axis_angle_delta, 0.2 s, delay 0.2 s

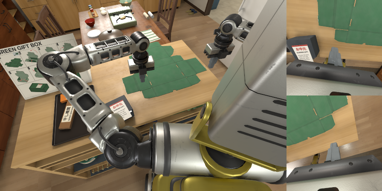R 504 -139 172, 0 0 -100, 25 -97 0, 0. L 411 211 160, 0 0 -100, 26 -97 0, 0. Base. Camera -43 149 662, 58 8 -81, 7 -100 -5

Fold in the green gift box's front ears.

right position: 5.3 -0.7 -7.4; rotation: 0.01 0.00 1.00 4.2
left position: 0.9 2.0 -9.6; rotation: 0.00 0.03 1.00 5.6; gripper: 0.1
base: 0.0 0.0 0.0
